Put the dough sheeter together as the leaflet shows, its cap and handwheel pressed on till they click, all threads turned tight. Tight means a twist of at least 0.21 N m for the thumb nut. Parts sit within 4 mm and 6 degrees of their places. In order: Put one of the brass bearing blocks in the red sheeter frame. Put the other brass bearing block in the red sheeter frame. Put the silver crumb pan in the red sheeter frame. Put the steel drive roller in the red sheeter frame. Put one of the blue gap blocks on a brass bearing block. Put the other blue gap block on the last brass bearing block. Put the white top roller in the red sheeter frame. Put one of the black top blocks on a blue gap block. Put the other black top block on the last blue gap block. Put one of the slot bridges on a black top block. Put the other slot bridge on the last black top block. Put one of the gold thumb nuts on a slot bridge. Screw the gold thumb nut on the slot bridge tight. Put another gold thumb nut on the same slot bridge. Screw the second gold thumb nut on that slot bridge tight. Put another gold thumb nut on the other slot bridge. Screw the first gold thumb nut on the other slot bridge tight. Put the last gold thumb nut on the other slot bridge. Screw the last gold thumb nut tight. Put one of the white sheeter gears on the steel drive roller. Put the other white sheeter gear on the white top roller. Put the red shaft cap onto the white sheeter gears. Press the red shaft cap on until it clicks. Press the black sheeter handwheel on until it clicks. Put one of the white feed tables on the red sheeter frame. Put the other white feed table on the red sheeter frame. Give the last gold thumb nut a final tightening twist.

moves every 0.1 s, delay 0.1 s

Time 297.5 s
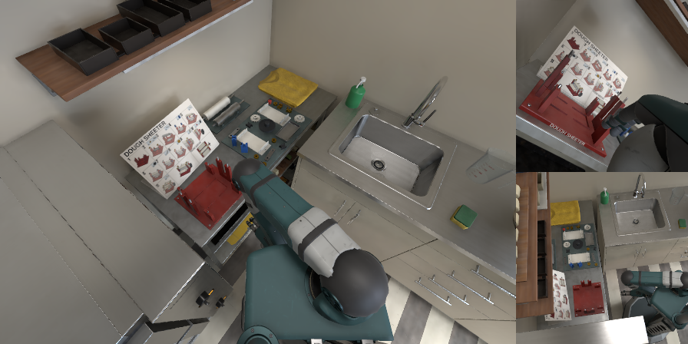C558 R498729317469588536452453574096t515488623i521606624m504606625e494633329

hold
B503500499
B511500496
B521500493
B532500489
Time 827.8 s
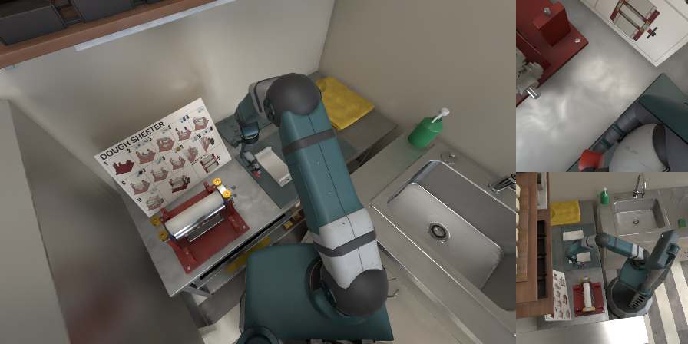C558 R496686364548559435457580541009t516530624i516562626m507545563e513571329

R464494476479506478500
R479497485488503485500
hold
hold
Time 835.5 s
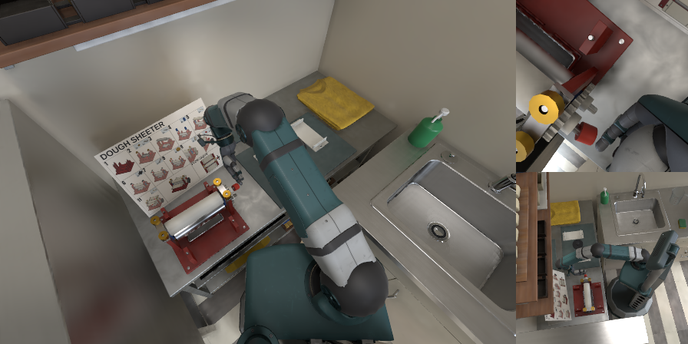C558 R483676351553523418486597518019t515523624i515571626m506543574e501584330

R499500498
R497500497500499500500
R495500496
R494500496500499499500
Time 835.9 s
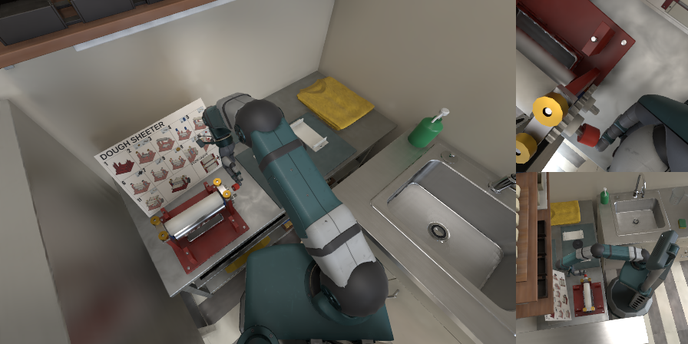C558 R482677350554523419486597518019t515523624i515571626m506543574e501584329

R494500495500498499500
R494500495
R494500495500498500500
R495500495i501499500
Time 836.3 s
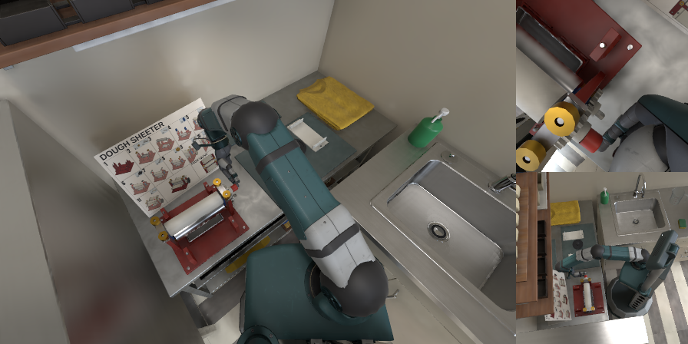C558 R480676348555523420487597518020t515523624i514572626m506543574e498584328

R496500495i502498500
R496500495499498500500
Ri502496499
R495500496500500499500i503495499 B500500500
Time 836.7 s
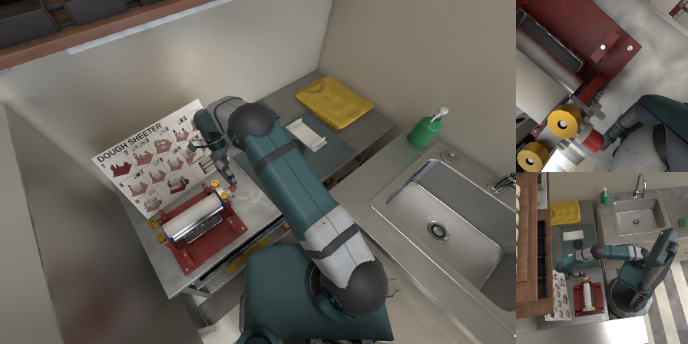C558 R476676346556523420488597519021t515523624i513574626m506543574e494584325

Ri503494499
R498502497i504490499 B500500502
R498507500497495504500i506484499
R496509503i506480499
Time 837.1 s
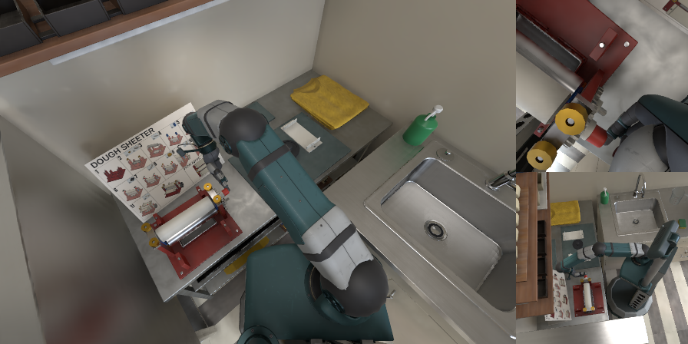C558 R464676343554524419492597524026t515523624i512584625m506543574e480586321

R479506494500499499500i507476498 B500500500
R482509496i508468498
R483515501i510458498
R454503493504501499500i509453496 B498500503
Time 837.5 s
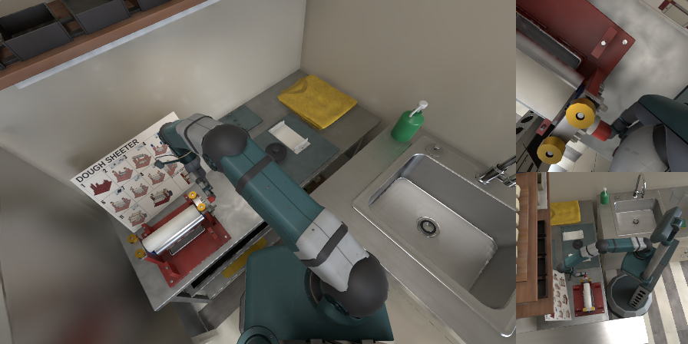C558 R444676334556526422495596528029t515523624i511590625m506543574e454593313

R458495506505498505500i509456493 B490500517
R473478517507499512500i506460490
R486473503t505503500i509453489 B497500509
R491475499t506506500m500498501 B503500500
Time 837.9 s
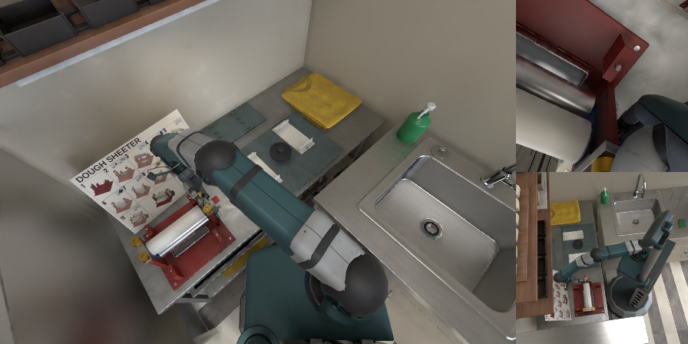C560 R441680320557516420511596527037t513520624i510598623m506546573e455603299

R489491503t502502500i510441489m500498501
R486500479501500501500t500501500 B500500501
R494500487500499505500i512438491
R491502489500499505500
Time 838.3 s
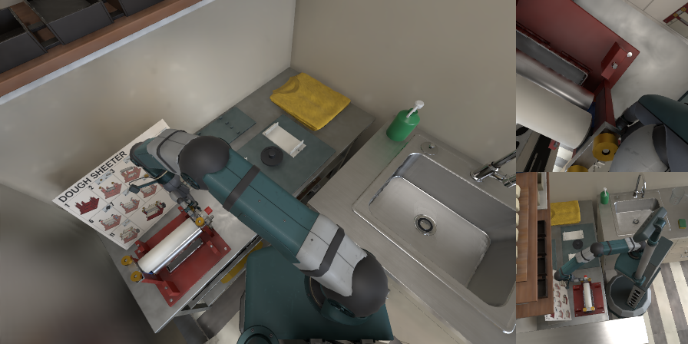C561 R440675308562524425504594533035t516523624i509601622m506545572e459589285

R486496461503501500500 B500500499
R486496457m500499504
R491497462
R499488442502501501500 B500500500
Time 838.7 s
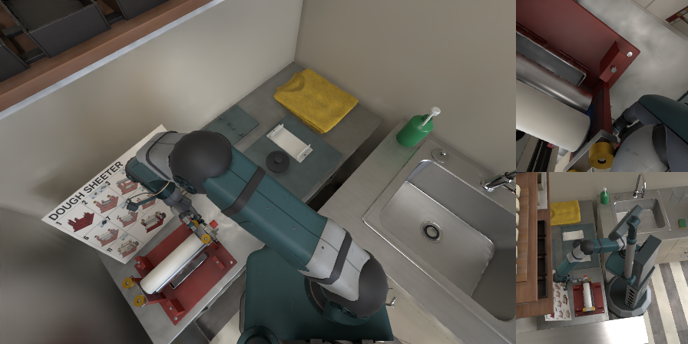C564 R449673287563524426504594534028t515523624i511591624m506543575e477575252

R523501438495499495500m500501499 B500500497
hold
R535513459t500499500i501508504
R537505480i497525510e501539550
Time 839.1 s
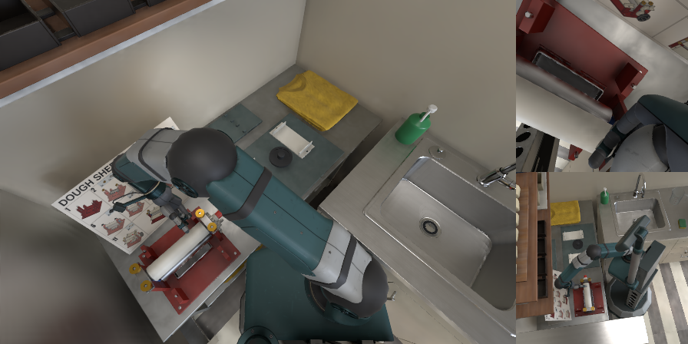C561 R449668297562533429501590543004t515523624i519541615m506543575e483568273

R530505516i496525509e496533541
R498498564489500500500i498514503e498511525
R496501568i498506501e501487507
R502493554e504462492
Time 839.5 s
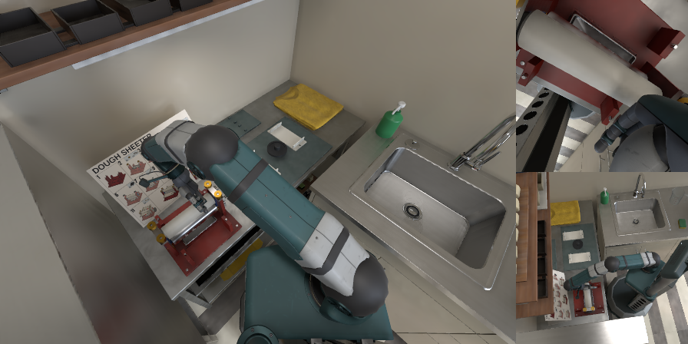C555 R455667332563523425509593536019t515523624i516569625m506543575e481583334

R505482528e503448482
R503473494e502449481
R501475465i499505500e500469489
R499489460
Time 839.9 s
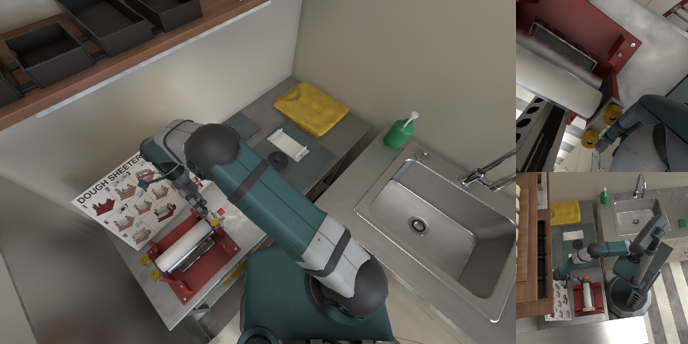C560 R455672311563518424508595530019t515522624i515570626m506543575e481580292

hold
R496498488500500500500
hold
hold
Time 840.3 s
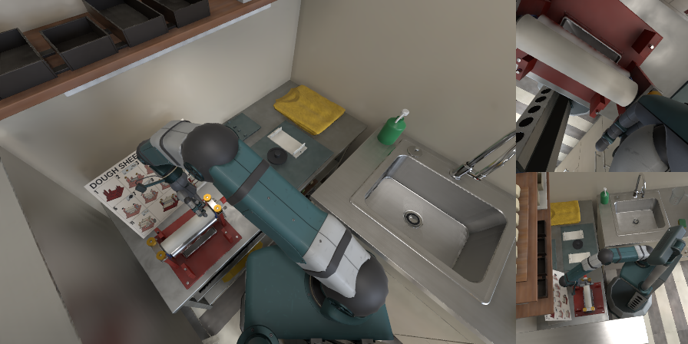C557 R455668319563523426508593535020t515522624i515571625m506543575e481577314

R502505516
R502498497
R501497489
R500499497
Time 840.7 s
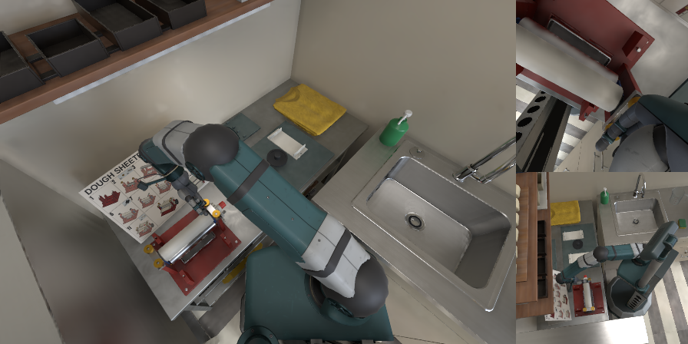C558 R455669318563521425508594533020t515522624i515571625m506543575e481578309

hold
hold
hold
hold
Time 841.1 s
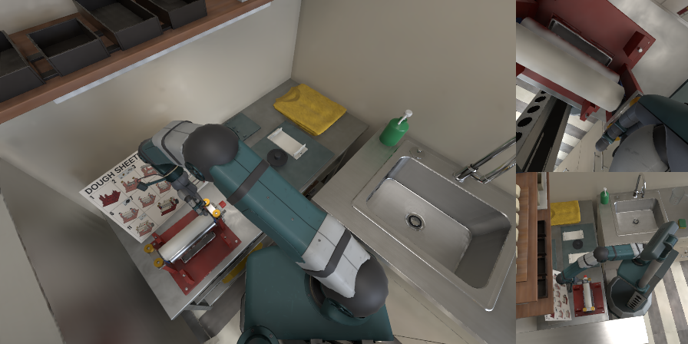C558 R455669317563521425508594533020t515522624i515571625m506543575e481577307

hold
hold
hold
hold
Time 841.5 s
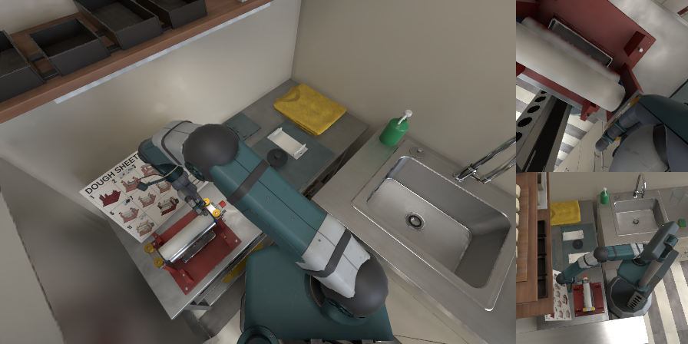C558 R455669317563521425508594533020t515522624i515571625m506543575e481577307

hold
hold
R506505517502497513500i500501500
R513510535505493525500t500499500
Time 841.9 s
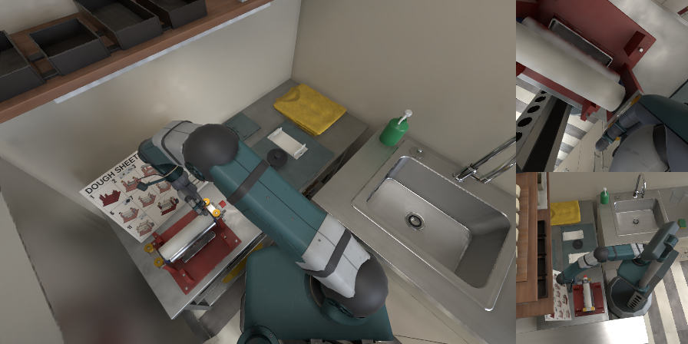C558 R455670318563522426506594533020t515522624i515571625m506543575e481577307

R517511543508491529500
R517511543510489528500
R517511540513487526500
R519510539516486524500
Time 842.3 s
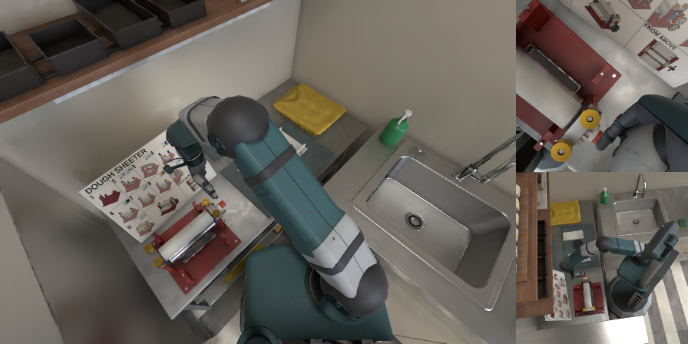C558 R462676337557556440462583542021t515522624i515572625m506543575e492567311

R522507539519486521500
R525506539521486519500i500501500
R528505538523485516500
R530503537525486513500
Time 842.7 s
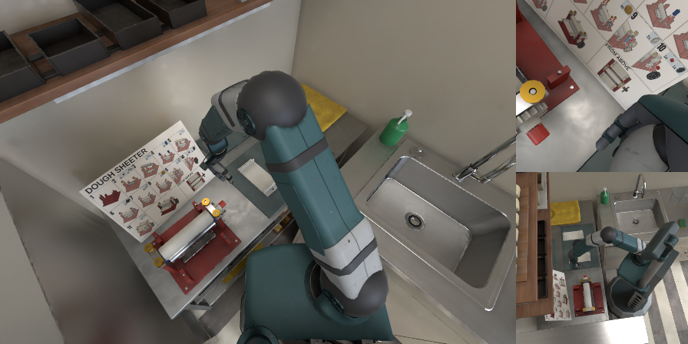C558 R472681356545585472431553550022t515522624i515572625m506543575e505557312

R533503536527487510500
R536503536528487507500t500499500
R538503534529488504500
R539503532530490501500
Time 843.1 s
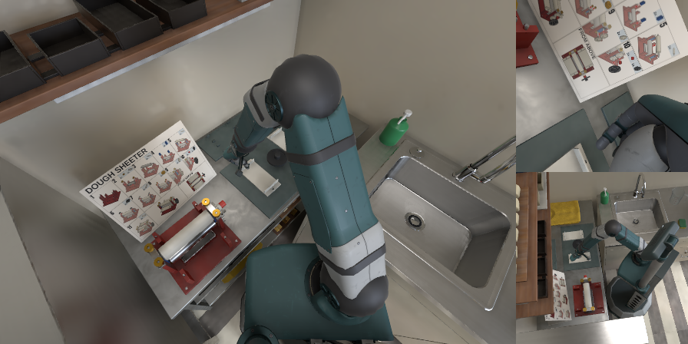C558 R485682373534593516416522549022t515521624i515573625m506543575e515551312

R541503531531492498500
R543504530531494495500
R543507529530495493500
R542511527530497491500
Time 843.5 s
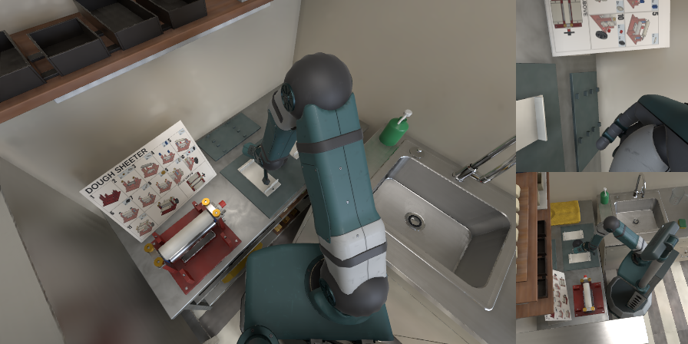C558 R503683388533574559411504545022t515521624i515573625m506543575e521555319

R539521525528499490500
R533533522523500490500
R520545513514501494500
R508549504
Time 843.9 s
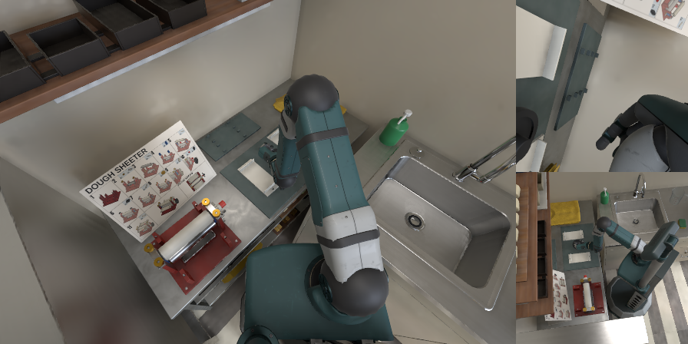C558 R518692399540543581410500544023t515521624i515573625m506543575e525574335

R501533499501500499500
R500513499
hold
hold
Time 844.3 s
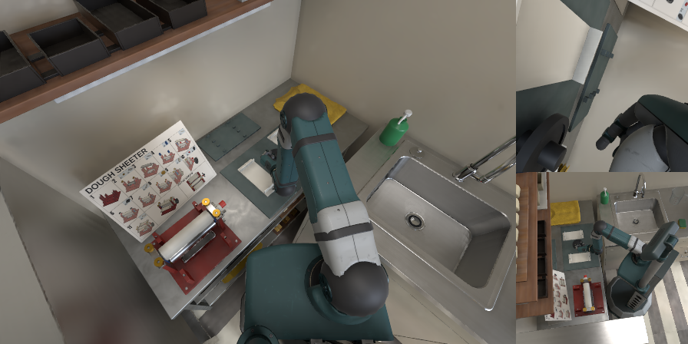C558 R519703399541540582410500544023t515521624i515573625m506543575e525590342

hold
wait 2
R499499500
hold
hold
